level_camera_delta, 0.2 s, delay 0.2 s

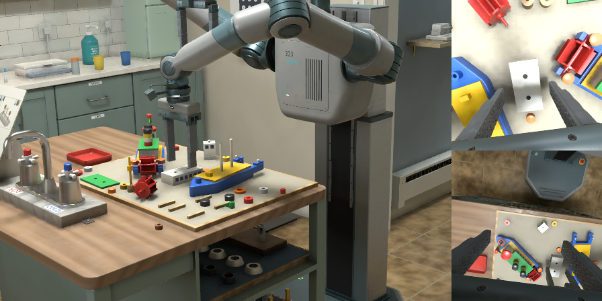R -91 269 2115, 0 100 0, 68 0 -73, 128. L -137 540 1835, 0 100 0, -68 0 74, 80. Base. Camera 611, -1 27 96, 100 3 0

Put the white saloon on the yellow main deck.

R500500500 L500530501500501500485 B500500500
